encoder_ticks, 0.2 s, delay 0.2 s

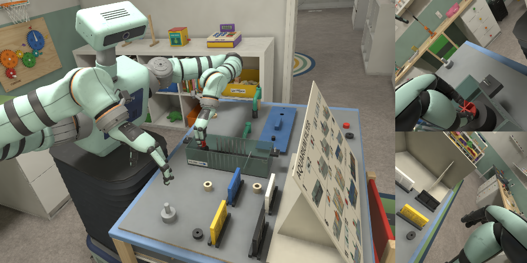R joints 125 95 -75 122 117 -95 87, 521 -253 1003, 0 0 -100, 100 0 0, 81, tips 13 -10 103, 18 89 104, 3 90 105. L joints 80 70 -49 134 112 -70 21, 416 81 838, -4 -2 -100, -18 98 -2, 3, tips 13 -30 104, 13 -54 105, 6 -38 53. Torso joints 97. Base. Camera 886 -554 1364, -52 68 -52, 83 55 -11
3475,3127,1190,3441,3381,963,3039,81,13,-10,103,18,89,104,3,90,105,2955,2846,1487,3568,3319,1252,2285,3,13,-30,104,13,-54,105,6,-38,53,97,0,0,2048

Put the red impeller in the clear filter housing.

3475,3127,1190,3441,3381,963,3038,81,13,-10,103,18,89,104,3,90,105,2938,2841,1481,3568,3296,1260,2280,0,14,-40,101,14,-45,102,6,-38,53,97,0,0,2048
